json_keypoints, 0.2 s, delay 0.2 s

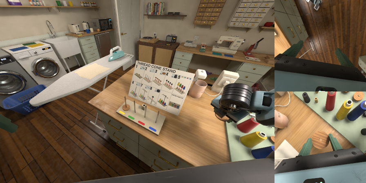R 369 -471 161, 15 -49 -86, -95 -31 1, 56. L 281 396 311, 0 0 -100, -43 90 0, 110. Base. Camera 146 -8 566, 74 -7 -67, -10 -100 0
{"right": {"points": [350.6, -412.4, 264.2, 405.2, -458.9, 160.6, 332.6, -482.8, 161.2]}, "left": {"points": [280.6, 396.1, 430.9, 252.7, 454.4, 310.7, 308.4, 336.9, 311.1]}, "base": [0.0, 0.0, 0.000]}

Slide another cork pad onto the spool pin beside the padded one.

{"right": {"points": [399.1, -330.2, 269.2, 455.0, -369.9, 165.2, 395.5, -399.6, 165.8]}, "left": {"points": [280.5, 396.2, 431.2, 252.6, 454.4, 310.9, 308.4, 336.9, 311.5]}}
